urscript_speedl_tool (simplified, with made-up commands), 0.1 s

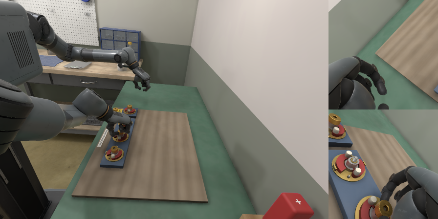R -144 463 549, 2 100 2, 84 -2 54, 8, tips 15 29 107, 25 62 109, 6 45 64, -13 42 57. L -96 403 897, 0 100 0, -97 0 25, 5, tips 17 -31 107, 25 -62 109, 6 -43 74, -13 -40 67. Base. Camera 512, 5 51 86, 100 -10 0

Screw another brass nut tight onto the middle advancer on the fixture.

right: speedl(in_tool([0.001, -0.004, 0.000, 0.03, -0.05, 1.17]), a=5)
right: rq_move(255)
right: set_thumb([0.000, 0.000, 0.000])
right: set_index([0.000, 0.000, 0.000])
right: set_middle([0.000, 0.000, 0.000])
right: set_ring([0.000, 0.000, 0.000])
left: speedl(in_tool([0.000, 0.000, 0.000, 0.00, 0.00, 0.00]), a=5)
left: rq_move(242)
left: set_thumb([0.000, 0.000, 0.000])
left: set_index([0.000, 0.000, 0.000])
left: set_middle([0.000, 0.000, 0.000])
left: set_ring([0.000, 0.000, 0.000])
set_base([0.000, 0.000, 0.00])
